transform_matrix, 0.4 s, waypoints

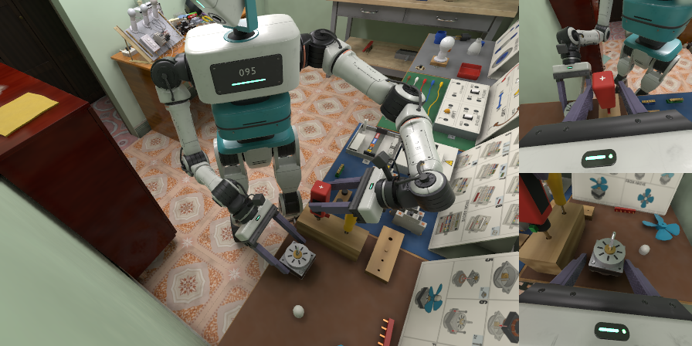R 551 40 38, 50 60 -63, 76 -65 0, 90. L 473 132 184, -51 -63 -59, -78 62 2, 62. Base. Camera 863 -25 759, -66 1 -75, 13 99 -10
right matrix: 0.406 0.764 0.502 0.551 0.478 -0.645 0.596 0.040 0.779 -0.002 -0.627 0.038; gripper: 0.090
left matrix: -0.349 -0.783 -0.514 0.473 -0.472 0.621 -0.626 0.132 0.810 0.024 -0.586 0.184; gripper: 0.062
base: 0.000 0.000 0.000

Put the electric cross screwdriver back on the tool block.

right matrix: 0.406 0.764 0.502 0.551 0.478 -0.645 0.596 0.040 0.779 -0.002 -0.627 0.037
left matrix: -0.377 -0.784 -0.493 0.472 -0.511 0.620 -0.596 0.132 0.773 0.027 -0.634 0.183
